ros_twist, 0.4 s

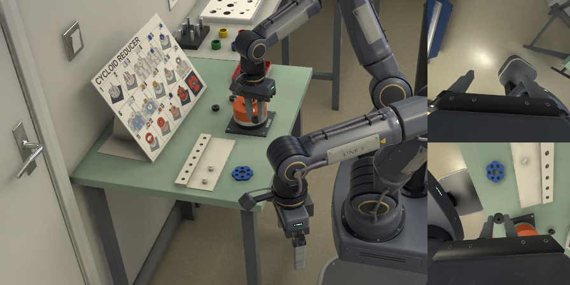R 413 -51 133, 0 0 -100, 98 -20 0, 23. L 202 461 200, 0 0 -100, 47 -88 0, 110. Base. Camera -10 1367 1186, 29 -74 -61, -95 -30 -9

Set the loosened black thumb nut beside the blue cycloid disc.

right_twist: {linear: {x: -0.013, y: 0.034, z: -0.081}, angular: {x: 0.00, y: 0.00, z: -0.64}}
right_gripper: {position: 0.012}
left_twist: {linear: {x: 0.000, y: 0.000, z: 0.000}, angular: {x: 0.00, y: 0.00, z: 0.00}}
left_gripper: {position: 0.110}
cmd_vel: {linear: {x: 0.000, y: 0.000}, angular: {z: 0.000}}
